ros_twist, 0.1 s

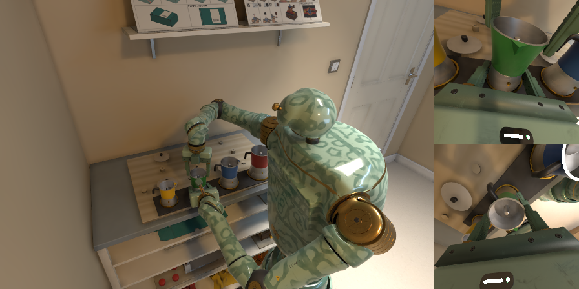R 387 -273 989, 0 0 -100, -92 38 0, 73. L 387 -265 913, 2 -95 -32, -100 -3 1, 69. Base. Camera 524 524 1637, -22 -82 -53, -96 26 0

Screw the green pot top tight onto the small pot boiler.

right_twist: {linear: {x: 0.002, y: -0.001, z: -0.003}, angular: {x: 0.02, y: 0.01, z: -2.05}}
right_gripper: {position: 0.063}
left_twist: {linear: {x: 0.000, y: 0.000, z: 0.000}, angular: {x: 0.00, y: 0.00, z: 0.00}}
left_gripper: {position: 0.053}
cmd_vel: {linear: {x: 0.000, y: 0.000}, angular: {z: 0.00}}
